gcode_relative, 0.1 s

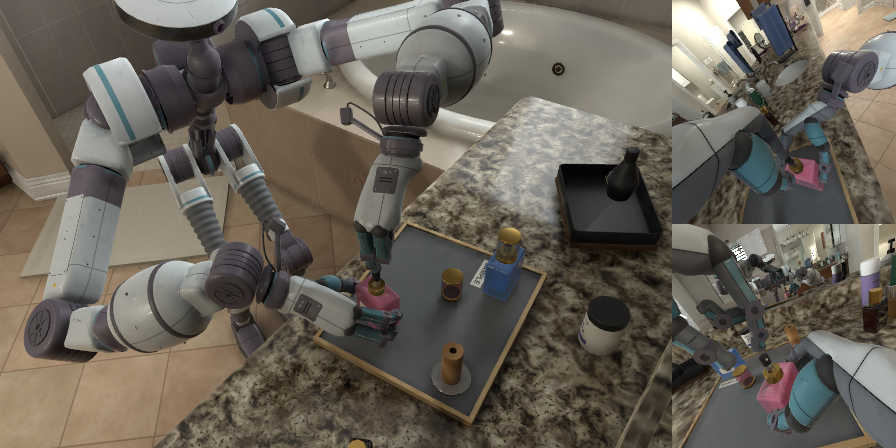R 780 25 59, -5 79 -61, 100 7 0, 67, tips 21 13 153, 30 100 154, 5 100 154. L 768 46 163, 2 -2 -100, -66 75 -3, 11, tips 21 -36 154, 23 -80 155, 9 -54 87. Camera 1270 -264 809, -65 31 -69, 52 85 -10

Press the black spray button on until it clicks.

T1 G91 G1 X0.0 Y0.0 Z0.0 A0.0 B0.0 C0.0 S51.7
T2 G91 G1 X0.0 Y0.2 Z-2.8 A0.0 B0.0 C0.0 S10.6
